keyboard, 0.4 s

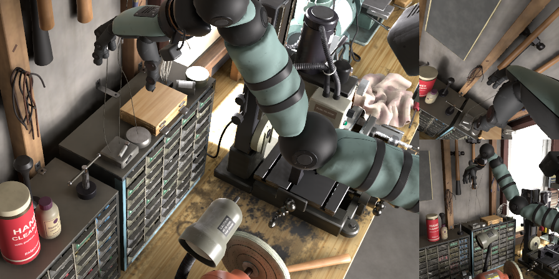R -80 624 772, -15 98 10, -87 -18 47, 81, tips 15 -1 124, 25 94 126, 5 95 125, -15 95 122, -38 94 107. Base. Camera 2129, 6 71 70, 100 -9 0

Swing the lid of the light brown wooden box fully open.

> d30 f55 w59 i7 j10 x24 thumb 0 9 0 index 0 -7 0 middle 0 -9 0 ring 0 -8 0 little 2 -9 2
